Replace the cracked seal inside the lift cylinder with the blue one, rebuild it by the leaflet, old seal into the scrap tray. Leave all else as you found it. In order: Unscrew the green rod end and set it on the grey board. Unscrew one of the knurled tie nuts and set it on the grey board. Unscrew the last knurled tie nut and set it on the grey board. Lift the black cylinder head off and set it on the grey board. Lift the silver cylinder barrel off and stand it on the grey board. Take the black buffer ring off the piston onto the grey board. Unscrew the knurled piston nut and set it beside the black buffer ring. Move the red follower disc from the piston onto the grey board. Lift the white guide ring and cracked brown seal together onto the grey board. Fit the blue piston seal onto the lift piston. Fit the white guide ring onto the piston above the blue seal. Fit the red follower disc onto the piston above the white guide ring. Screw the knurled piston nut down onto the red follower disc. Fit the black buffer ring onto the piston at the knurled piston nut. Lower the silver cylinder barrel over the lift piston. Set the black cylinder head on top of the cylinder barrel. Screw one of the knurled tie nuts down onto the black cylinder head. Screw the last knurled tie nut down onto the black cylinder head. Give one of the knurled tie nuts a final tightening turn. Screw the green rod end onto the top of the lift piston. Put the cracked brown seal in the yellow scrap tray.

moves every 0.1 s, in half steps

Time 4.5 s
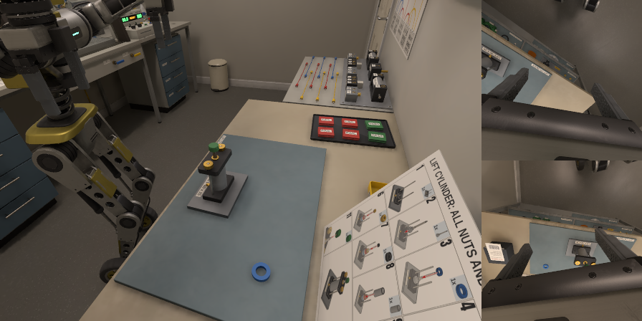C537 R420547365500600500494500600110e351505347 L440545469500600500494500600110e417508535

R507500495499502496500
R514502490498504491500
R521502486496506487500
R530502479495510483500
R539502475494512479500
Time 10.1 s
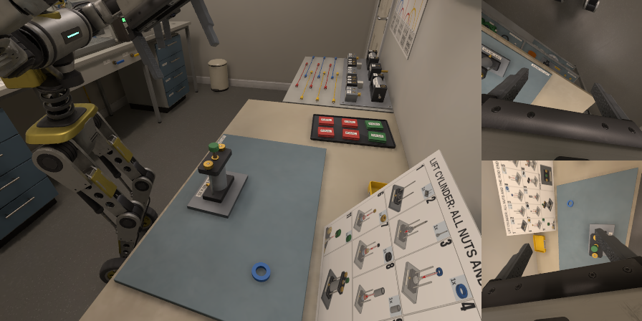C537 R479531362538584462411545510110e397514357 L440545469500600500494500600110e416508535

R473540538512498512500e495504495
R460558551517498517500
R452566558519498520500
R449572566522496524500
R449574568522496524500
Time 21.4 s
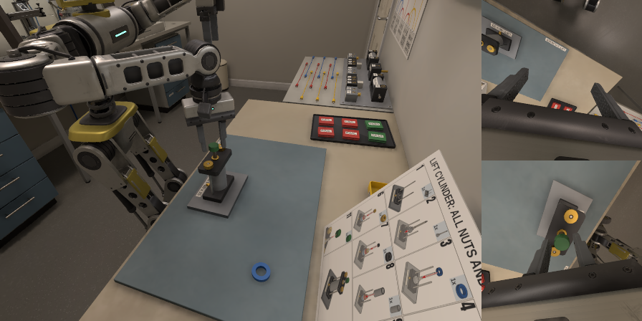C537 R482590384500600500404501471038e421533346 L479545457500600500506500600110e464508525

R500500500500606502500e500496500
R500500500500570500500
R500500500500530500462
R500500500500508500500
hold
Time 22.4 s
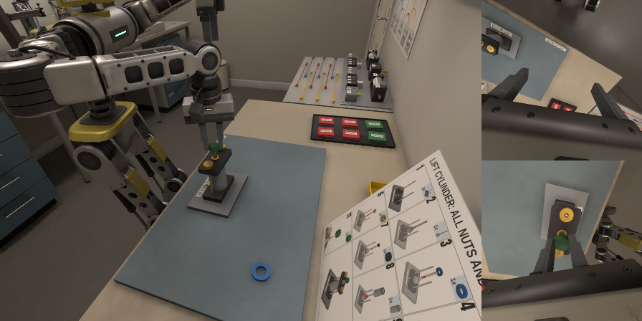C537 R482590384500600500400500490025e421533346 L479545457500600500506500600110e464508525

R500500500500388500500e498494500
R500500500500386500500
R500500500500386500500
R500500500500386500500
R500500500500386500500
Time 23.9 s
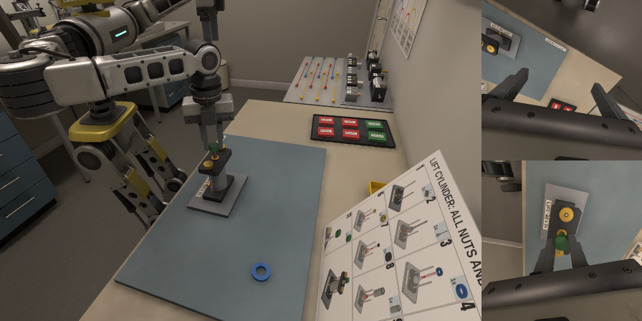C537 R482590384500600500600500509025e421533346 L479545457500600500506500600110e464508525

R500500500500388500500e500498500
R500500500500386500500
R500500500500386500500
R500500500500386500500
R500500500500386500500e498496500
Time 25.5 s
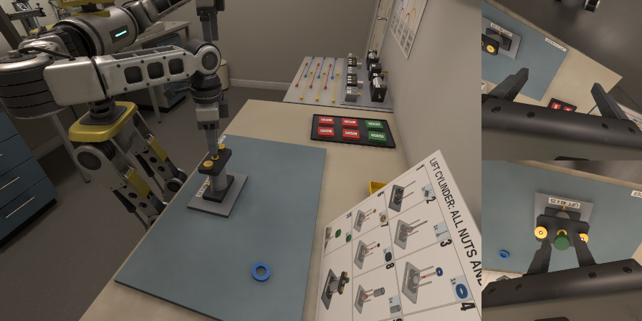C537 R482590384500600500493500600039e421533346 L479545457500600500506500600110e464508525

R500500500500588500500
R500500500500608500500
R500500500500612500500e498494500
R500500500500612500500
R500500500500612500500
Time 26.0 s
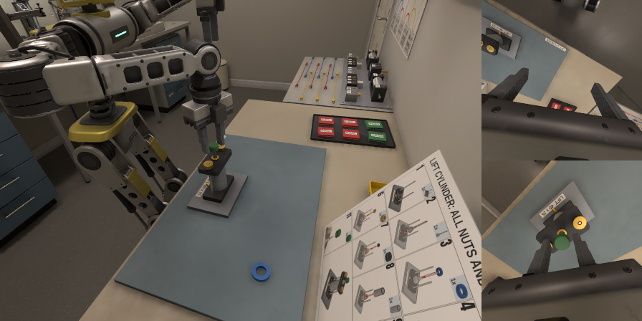C537 R482590384500600500570500572039e421533346 L479545457500600500506500600110e464508525

R500500500500614500500
R500500500500614500500
R500500500500612500500
R500500500500612500500e500496500
R500500500500612500500
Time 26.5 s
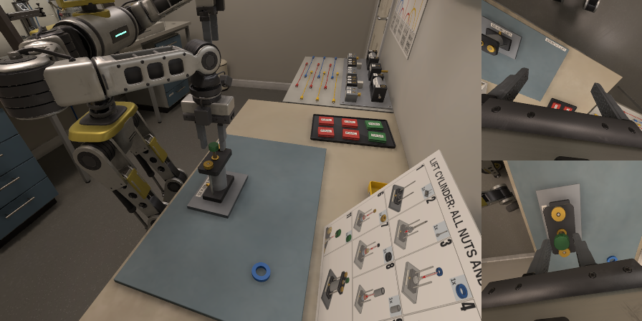C537 R482590384500600500594500466039e421533346 L479545457500600500506500600110e464508525

R500500500500612500500
R500502500500614500500
R500500500500614500500e498496500
R500498500500612500500
R500498500500612500500
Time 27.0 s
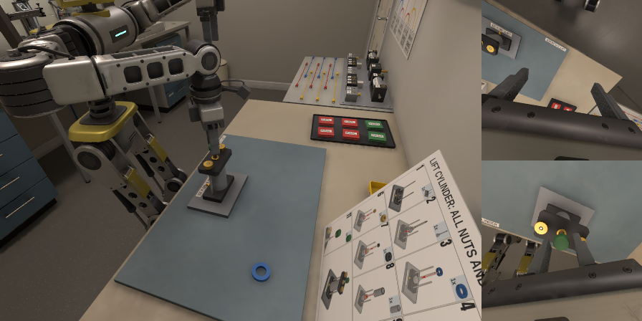C537 R482590384500600500518500402039e421533346 L479545457500600500506500600110e464508525

R500500500500612500500
R500500500500614500500
R500500500500614500500e498492500
R500502500500612500500
R500500500500612500500
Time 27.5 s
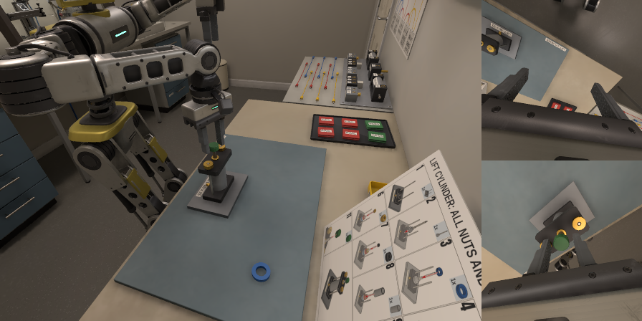C537 R482590384500600500431500428039e421532346 L479545457500600500506500600110e464508525

R500500500500612500500
R500500500500612500500
R500500500500606500500
R500500500500570500500
R500500500500530500461
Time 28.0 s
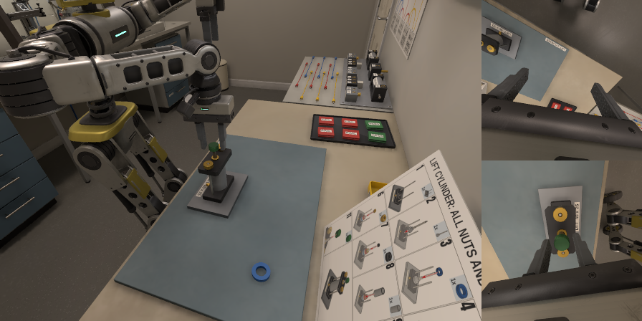C537 R482590384501600500402501520039e421533346 L479545457500600500506500600110e464508525

hold
hold
hold
R500500500500492502500
R500500500500454502500e500494500
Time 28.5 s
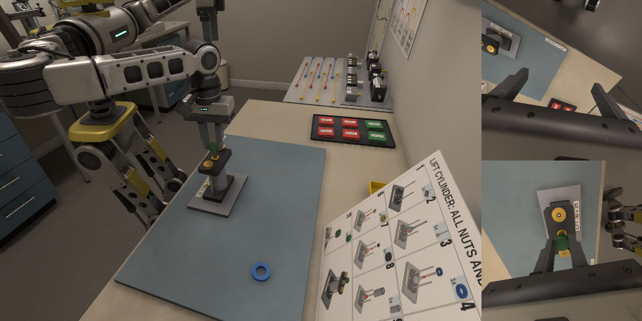C537 R482590384500600500403500523025e421533346 L479545457500600500506500600110e464508525

R500500500500412500500
R500500500500392500500
R500500500500388500500
R500500500500386500500
R498500500500386500500e498496500
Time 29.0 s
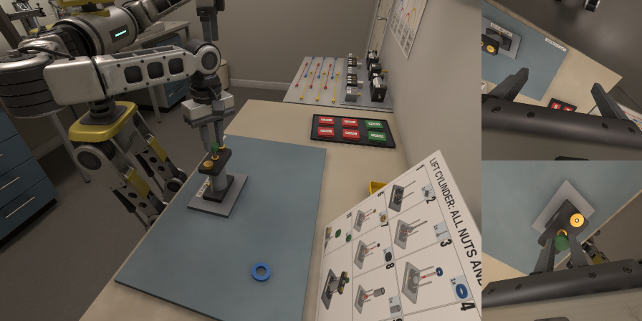C537 R482590384500600500425500434025e421533346 L479545457500600500506500600110e464508525

R498500500500386500500
R500500500500386502500
R500500500500386502500
R500500500500386500500
R498500500500388500500e498494500
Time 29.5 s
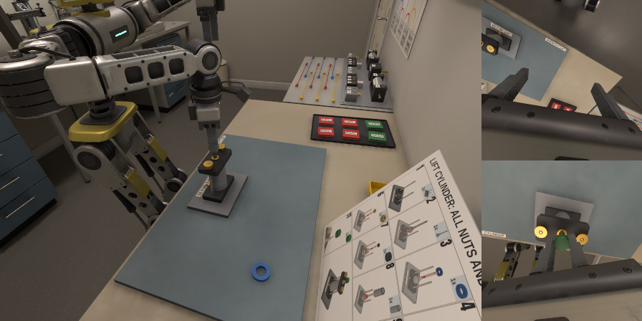C537 R482590384500600501520501402025e421533346 L479545457500600500506500600110e464508525

R498500498500388500500
R500500498498386500500
R500500500498386500500
R500500500500386500500
R500500498500386500500
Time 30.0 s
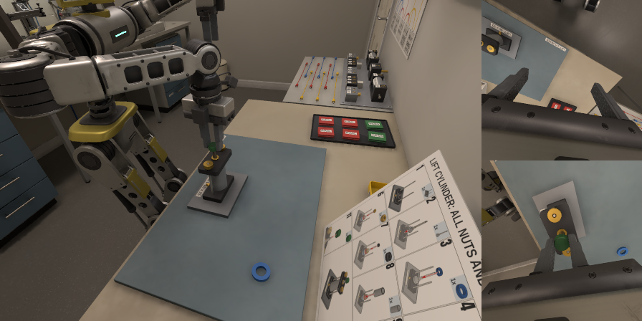C537 R482590384500600500595500468025e421533346 L479545457500600500506500600110e464508525

R500500498500386500500
R500500500500386500500e498492500
R500500500500388500500
R500500500500388500500
R500500500500386500500
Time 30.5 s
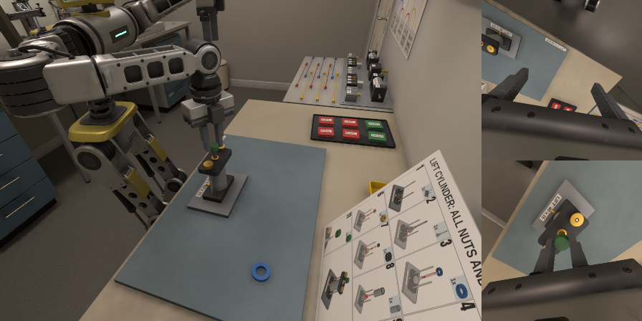C537 R482590384500600500576500566025e421533346 L479545457500600500506500600110e464508525

R500500500500386500500
R500500500500386500500
R500500500500394500500
R500500500500432500500
hold
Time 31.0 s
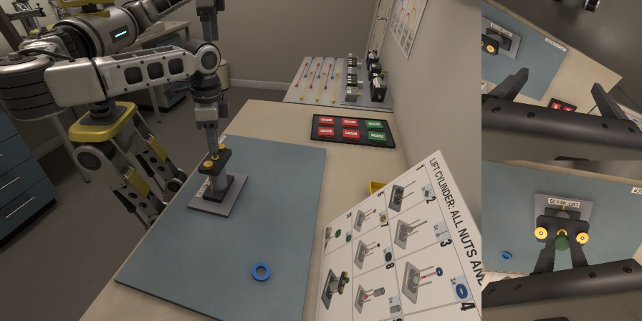C537 R482590384500600500497500600025e421534346 L479545457500600500506500600110e464508525

hold
hold
R500500500500500500514
hold
hold
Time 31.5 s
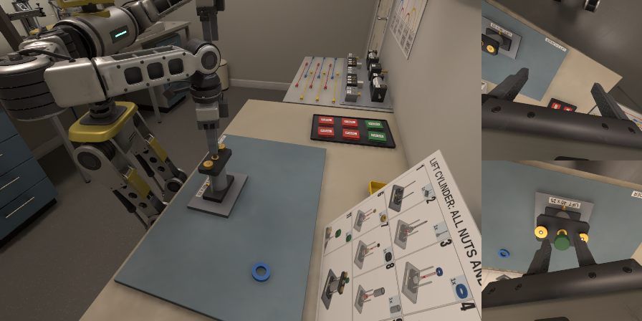C537 R482590384500600500492500600039e421534346 L479545457500600500506500600110e464508525

hold
R500500500500524500500e498490500
R500500500500570500500
R502498500500602500500
R500500500500612500500
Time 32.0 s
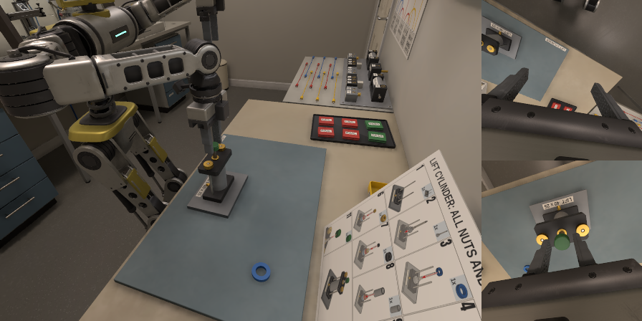C537 R482590384500600500535500594039e421533346 L479545457500600500506500600110e464508525

R500500500500612500500
R500500500500612500500
R500500500500612500500
R500500500500612500500e498492500
R500500500500614500500
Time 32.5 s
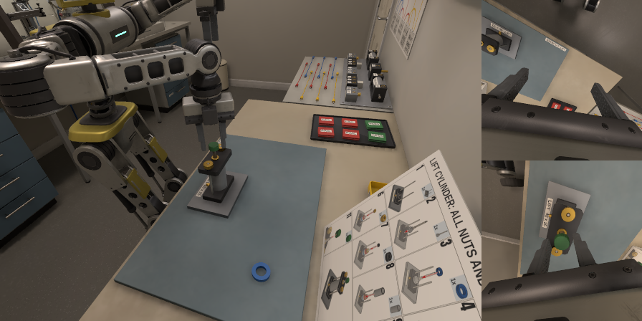C537 R482590384500600500600500507039e421533346 L479545457500600500506500600110e464508525

R500500500500614500500
R500502500500612500500
R500500500500612500500
R500500500500612500500
R500500500500614500500e498492500
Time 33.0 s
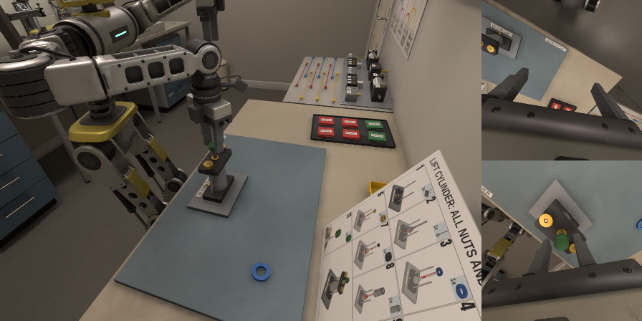C537 R482590384500600500556500417039e421533346 L479545457500600500506500600110e464508525

R500500500500614500500
R500498500500612500500
R500500500500612500500
R500500500498612500500
R500500500498612500500
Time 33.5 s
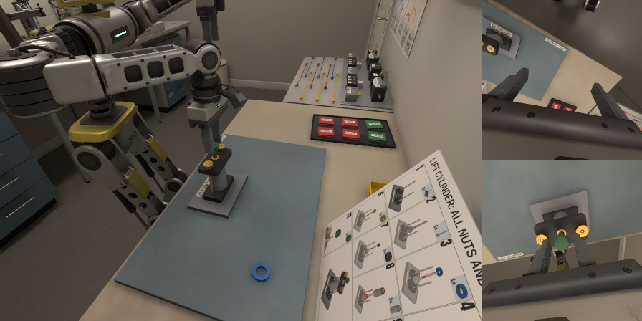C537 R482590384500600500467500406039e421533346 L479545457500600500506500600110e464508525

R500500500500612500500
R500500500500614500500e500496500
R500500500500614500500
R500500500500612500500
R500502500500612500500
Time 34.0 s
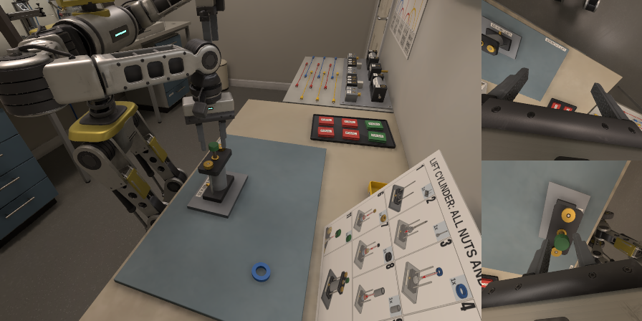C537 R482590384500600500400500491039e421533346 L479545457500600500506500600110e464508525

R500500500500590500500
R500500500500548500500
R500500500500516500461
hold
hold
hold
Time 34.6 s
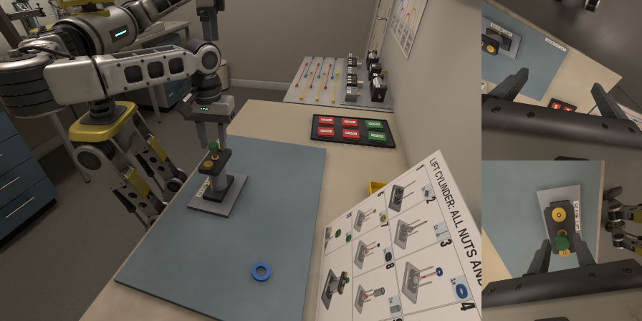C537 R482590384500600500403500524039e421533346 L479545457500600500506500600110e464508525

hold
hold
hold
hold
R500500500500476500500e498492500
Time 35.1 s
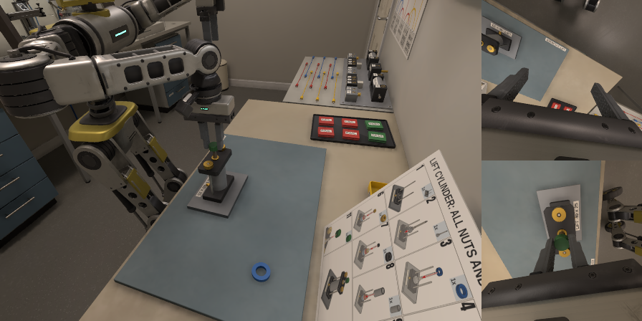C537 R482590384500600500403500523025e421533346 L479545457500600500506500600110e464508525

R500500500500432500500
R500500500500398500500
R500500500500388500500
R500500500500386500500
R500500500500386500500
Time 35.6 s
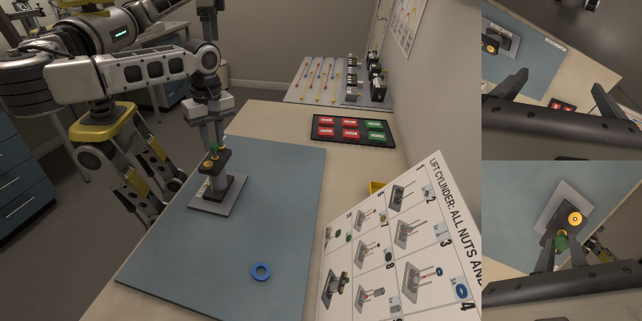C537 R482590384500600500418500442025e421533346 L479545457500600500506500600110e464508525

R498500500500388500500e498494500
R498500500500388500500
R500500500500386500500
R500500500498386502500
R500500500498386500500
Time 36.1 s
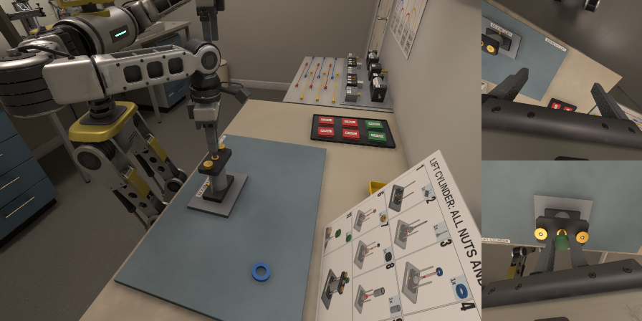C537 R482590384500600501498501400025e421533346 L479545457500600500506500600110e464508525

R500500498500386500500
R500500498500386500500e498494500
R500500500498386500500
R500500500498386500500
R500500498500388500500
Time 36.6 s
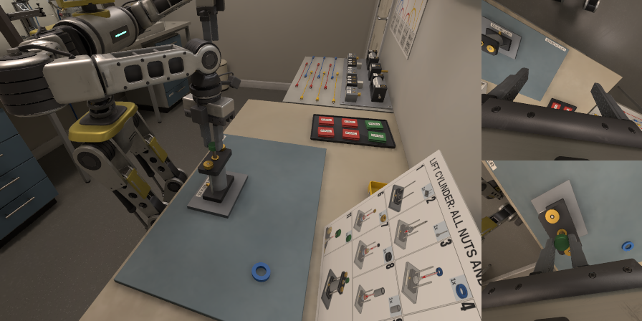C537 R482590384500600500586500449025e421533346 L479545457500600500506500600110e464508525

R500500498500388500500
R500500500500386500500
R500500500500386500500
R500500500500386500500e500496500
R500500500500386498500
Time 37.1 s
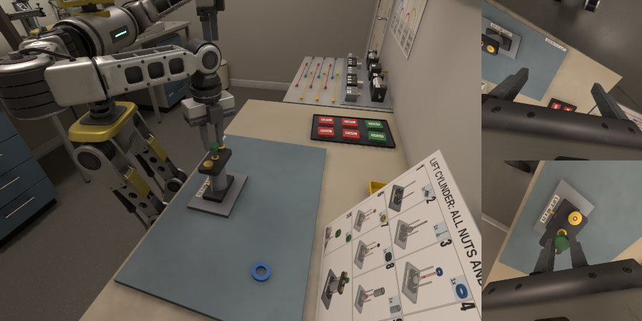C537 R482590384500600500587500549025e421533346 L479545457500600500506500600110e464508525

R500500500500386498500
R500500500500388500500
R500500500500388500500
R500500500500412500500e504496503
R500500500500456500500
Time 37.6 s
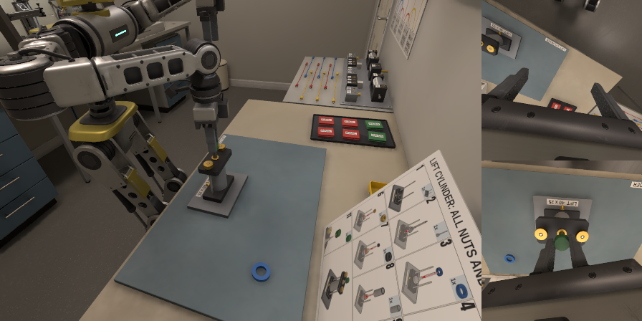C537 R482590384500600501498499600025e421534346 L479545457500600500506500600110e464508525

R500500500500488500500
R500500500
hold
R500496500
R500490500
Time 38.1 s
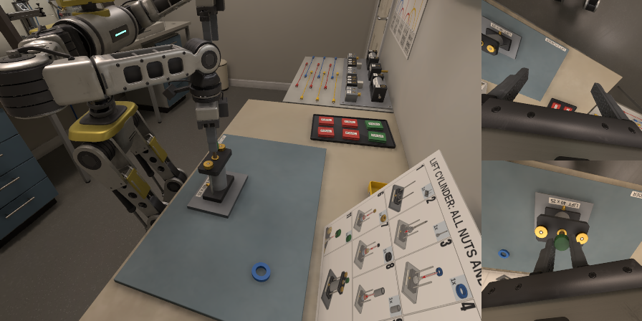C537 R482589384500600501493499600025e421533346 L479545457500600500506500600110e464508525

R500486500
R500484500
R500486500
hold
hold
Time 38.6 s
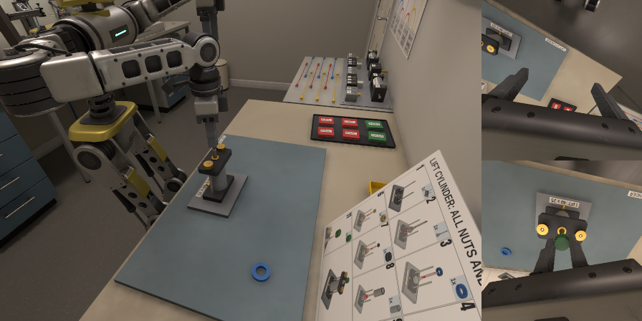C537 R482586384500600501493499600025e421532346 L479545457500600500506500600110e464508525

hold
R502486498
R505472493498504500500
R516468479498528500500
R529476465500554500500
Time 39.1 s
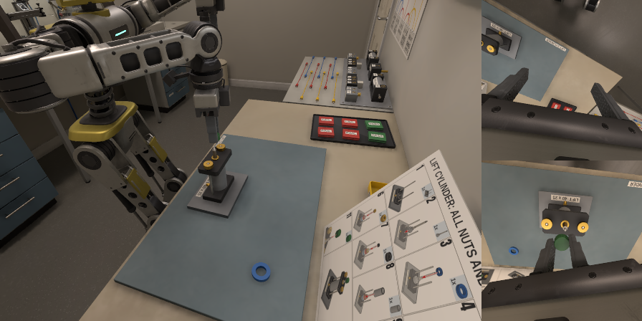C537 R484582382500600500501500600025e421531346 L479545457500600500506500600110e464508525

R539492452502574500500
R543506445500584500500
R543520447498588500500e515498509
R539530452498588500500
R534540458500588500500
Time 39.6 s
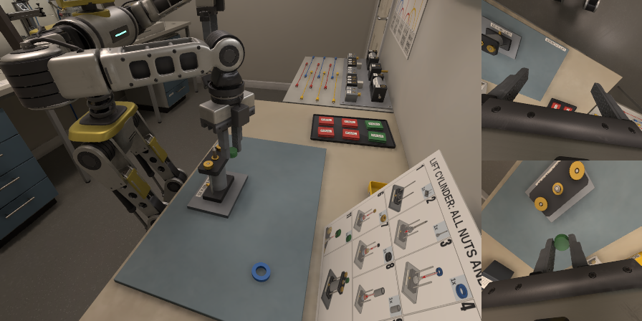C537 R494584368500600500570500572025e425531349 L479545457500600500506500600110e464508525

R530552461500588500500
R527562466498588498500
R524568470498588498500
R522570471500588500500
R522570471500588500500
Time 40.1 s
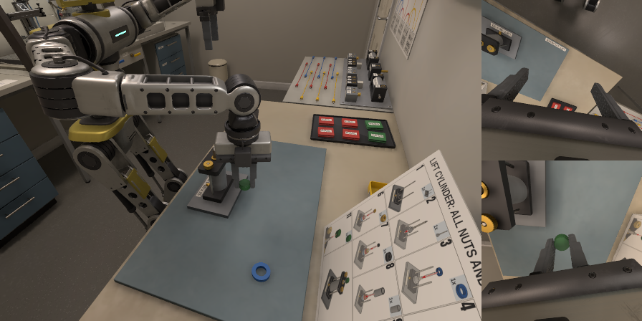C537 R502602358499600501599501489025e430537352 L479545457500600500506500600110e464508525

R524572472498588500500
R524572472498588498500
R521572475498584498500
R516570479500574500500
R510562488500546500500
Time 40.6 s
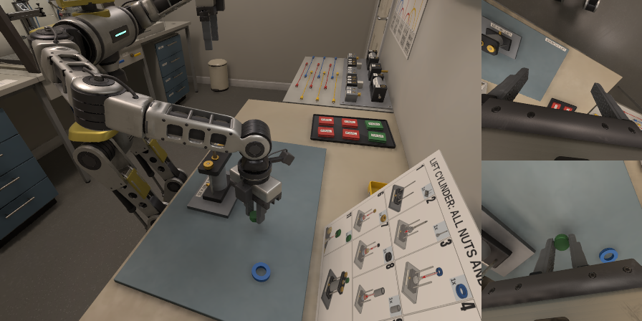C537 R507620352499600500570501428025e438546358 L479545457500600500506500600110e464508525

R505550495
R502532498
R500520498
hold
R500502502500500500518
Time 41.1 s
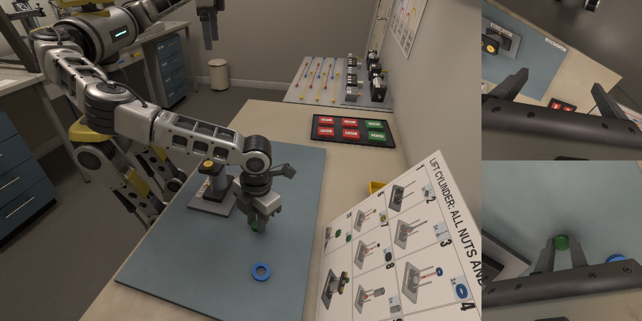C537 R507628351500600500564500423025e440551361 L479545457500600500506500600110e464508525

hold
R500502500
hold
hold
hold
R500484500
